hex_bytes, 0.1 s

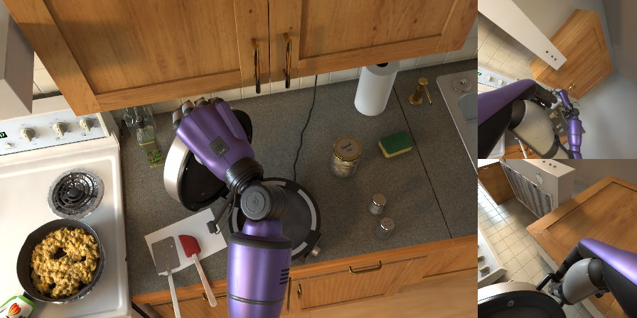R -205 1089 709, -32 57 75, -50 -78 38, 0, tips 28 69 217, 29 93 217, 12 78 109, -18 75 98, -39 73 89. L -610 862 126, 98 17 -8, -7 -4 -100, 168, tips 26 18 216, 37 -182 218, 7 -183 219, -22 -184 213, -49 -181 180. Camera 1533, -6 88 47, 100 7 0

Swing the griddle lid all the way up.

803801805800800800FFF7F377681F7F48498147FB7F57F28027EF80B8017FA80C800800800800800800000800800800800800800800800800800800800800800800
